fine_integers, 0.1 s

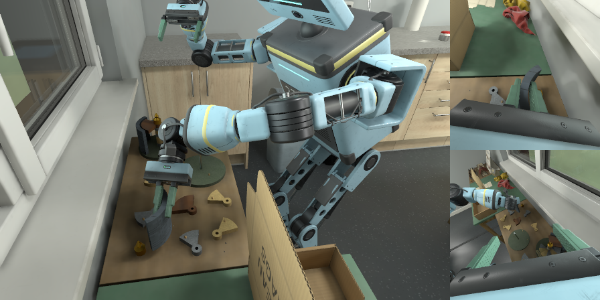R 488 -207 408, 46 67 -58, 82 -57 0, 110. L 688 245 117, 42 70 -58, 86 -52 -1, 19. Base. Camera 752 765 639, -34 -76 -56, -91 41 0
48769,-20748,40794,-21800,-11410,-11282,11000,68757,24537,11703,-21304,-11945,-11001,1863,0,0,0

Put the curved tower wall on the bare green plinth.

48773,-20766,40783,-21807,-11409,-11281,11000,68355,22930,11742,-22623,-10328,-11690,22,0,0,0
